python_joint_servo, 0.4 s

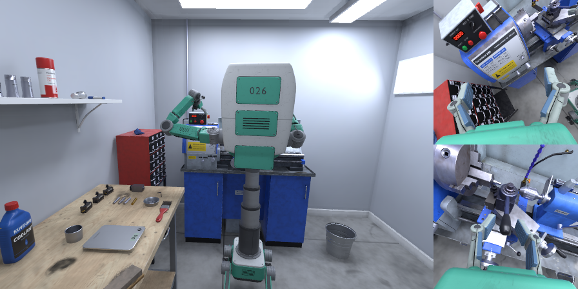R joints 137 -9 48 98 67 42 113, 583 82 311, 80 18 -58, 22 -98 0, 40. L joints 114 85 126 122 97 100 18, 367 471 535, 73 -5 -68, -26 -94 -21, 116. Torso joints 439. Base. Camera -1475 74 630, 97 13 -20, 13 -99 2
right.servo_j([2.383, -0.163, 0.834, 1.706, 1.165, 0.735, 1.976])
right.gripper.move(0.040)
left.servo_j([1.982, 1.479, 2.204, 2.128, 1.698, 1.750, 0.310])
left.gripper.move(0.116)
torso.move(0.439)
base.move(0.000, 0.000, 0.000)

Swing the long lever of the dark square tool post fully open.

right.servo_j([2.380, -0.164, 0.833, 1.706, 1.161, 0.736, 1.979])
right.gripper.move(0.000)
